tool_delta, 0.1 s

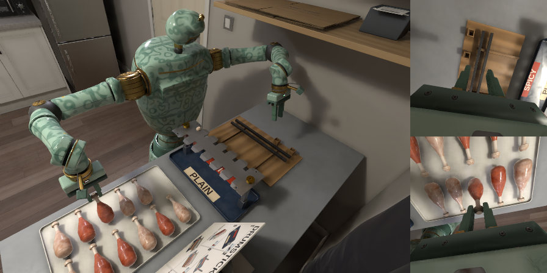R -327 622 361, 0 100 0, -76 0 -65, 21. L 366 558 756, 17 97 -20, -76 0 -65, 36. Base. Camera 754, 4 68 73, 100 -6 0

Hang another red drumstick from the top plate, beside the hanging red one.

R514490455500500500497 L500500500 B500500500
